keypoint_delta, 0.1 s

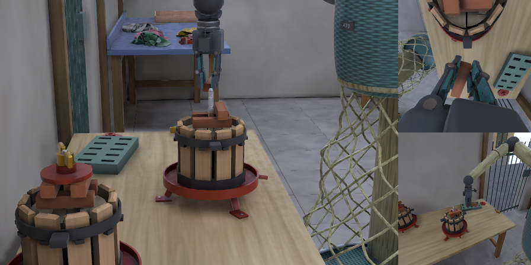R 25 348 1642, 0 100 0, -97 0 24, 25. Base. Camera 1363, 0 29 96, 100 0 0

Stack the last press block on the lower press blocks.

R495470445474501507521500491 B500500500
